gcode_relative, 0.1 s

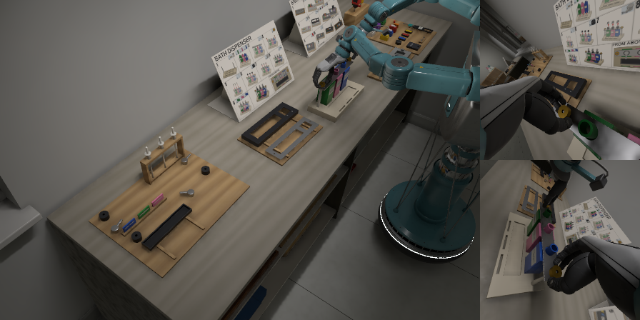R 592 -112 156, 0 0 -100, 76 66 0, 27, tips 16 26 124, 24 68 126, 7 68 125. L 645 131 155, 0 0 -100, -62 -78 0, 27, tips 15 -26 124, 23 -68 125, 7 -68 125. Base. Camera 378 1563 1139, 29 -64 -72, -91 -42 1

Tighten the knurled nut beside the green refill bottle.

T1 G91 G1 X0.0 Y0.0 Z0.0 A0.0 B0.0 C-0.6 S17.9
T2 G91 G1 X-0.7 Y0.2 Z0.0 A0.0 B0.0 C-0.8 S19.6
